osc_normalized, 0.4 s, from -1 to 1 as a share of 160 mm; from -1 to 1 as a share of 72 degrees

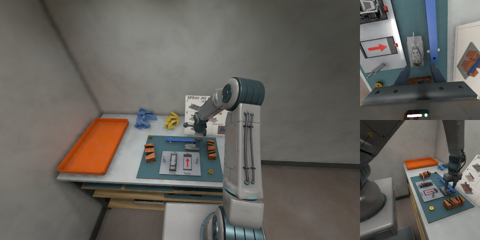R 556 52 878, 0 0 -100, 100 -8 0, 53. Base. Camera 6 153 1594, 73 2 -69, 3 -100 0

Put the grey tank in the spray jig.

[-0.006, 0.043, 0.023, 0.001, 0.001, 0.003, 0.03, 0.000, 0.000, 0.000]
